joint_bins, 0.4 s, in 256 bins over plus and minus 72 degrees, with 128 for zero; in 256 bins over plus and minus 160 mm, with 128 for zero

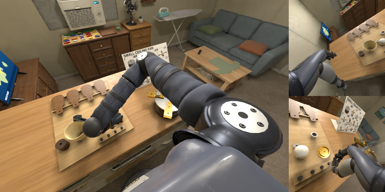R joints 82 16 -116 111 -121 102 -20, 426 -95 137, 1 1 -100, 53 -85 0, 19, tips 15 29 124, 24 64 126, 6 62 124, -10 43 56, -22 42 51. L joints 66 94 -38 138 86 -82 46, 380 332 432, 0 0 -100, -100 0 0, 96, tips 15 12 123, 21 -106 124, 4 -106 125, -13 -107 122, -28 -104 102. Torso joints 866. Base. Head -40 50. Camera 109 -49 714, 49 -41 -77, -64 -77 0

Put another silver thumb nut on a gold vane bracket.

141 155 123 133 131 121 119 10 128 128 128 128 128 128 128 128 128 128 128 128 128 128 128 128 128 128 128 128 128 128 255 128 128 128 128 128 128 128 128 128 128 128 128 128 128 128 128 128 128 128 128 128
